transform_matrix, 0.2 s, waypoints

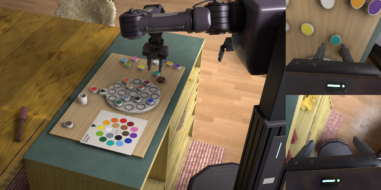R 376 -25 87, 27 1 -96, 1 -100 -1, 110. L 395 345 54, 0 0 -100, -47 -88 0, 42. Base. Camera -1139 719 1100, 78 -16 -61, -19 -98 2
right matrix: 0.962 0.006 0.272 0.376 0.003 -1.000 0.011 -0.025 0.272 -0.010 -0.962 0.087; gripper: 0.110
left matrix: 0.882 -0.471 -0.003 0.395 -0.471 -0.882 0.004 0.345 -0.004 -0.002 -1.000 0.054; gripper: 0.042
base: 0.000 0.000 0.000

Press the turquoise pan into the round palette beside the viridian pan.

right matrix: 0.962 0.006 0.272 0.376 0.004 -1.000 0.011 -0.025 0.273 -0.010 -0.962 0.087
left matrix: 0.882 -0.471 -0.002 0.401 -0.471 -0.882 0.002 0.335 -0.002 -0.001 -1.000 0.052
